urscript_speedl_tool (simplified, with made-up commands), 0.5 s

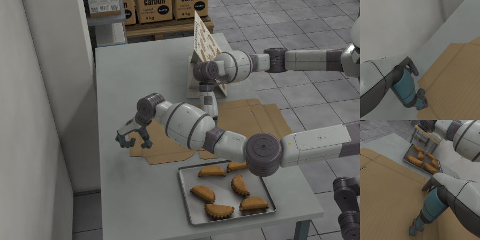R 79 1177 1498, 0 100 0, -4 0 -100, 83, tips 18 -13 152, 21 127 154, 8 54 87. L -232 1162 1381, 10 99 -2, 97 -11 -21, 30, tips 24 -23 134, 25 -93 136, 8 -54 93. Base. Camera 1195, -3 60 80, 100 5 0

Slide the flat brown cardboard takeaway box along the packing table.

right: speedl(in_tool([0.007, -0.002, -0.028, 0.00, 0.00, 0.00]), a=5)
right: rq_move(80)
right: set_thumb([0.000, 0.000, 0.000])
right: set_index([0.000, 0.000, -0.002])
right: set_middle([0.000, 0.000, 0.004])
left: speedl(in_tool([0.000, 0.000, 0.000, 0.00, 0.00, 0.00]), a=5)
left: rq_move(191)
left: set_thumb([0.000, 0.000, 0.000])
left: set_index([0.000, 0.000, 0.000])
left: set_middle([0.000, 0.000, 0.000])
set_base([0.000, 0.000, 0.000])
